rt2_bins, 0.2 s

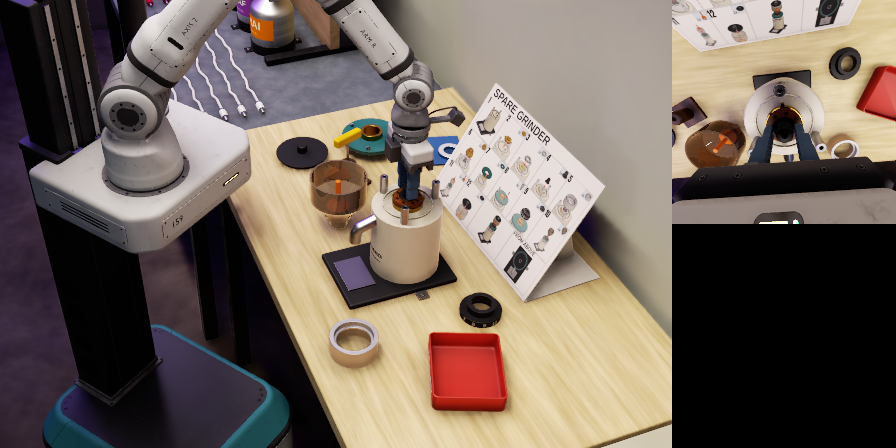R 485 262 204, 0 0 -100, 81 -58 0, 30. Base. Camera 1201 -1017 1343, -43 63 -64, 82 57 0

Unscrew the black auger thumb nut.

0 128 128 128 127 128 44 185 128 128 128
